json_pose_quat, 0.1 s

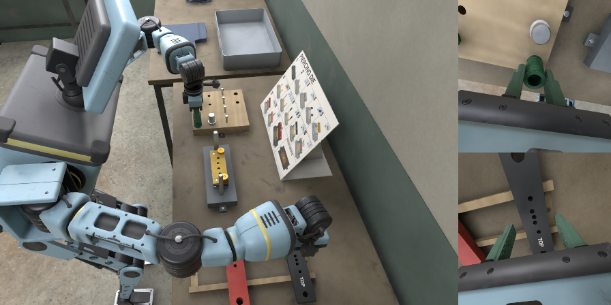R 677 -338 888, 0 0 -100, 100 0 0, 66. L 418 256 906, 0 0 -100, 1 -100 0, 31. Base. Camera 446 -709 1757, 7 66 -75, 99 -11 -1
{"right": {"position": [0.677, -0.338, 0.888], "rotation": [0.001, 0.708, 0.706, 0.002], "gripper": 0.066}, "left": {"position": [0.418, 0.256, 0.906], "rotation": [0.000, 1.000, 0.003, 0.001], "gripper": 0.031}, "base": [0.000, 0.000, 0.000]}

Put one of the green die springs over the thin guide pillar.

{"left": {"position": [0.418, 0.256, 0.921], "gripper": 0.000}}
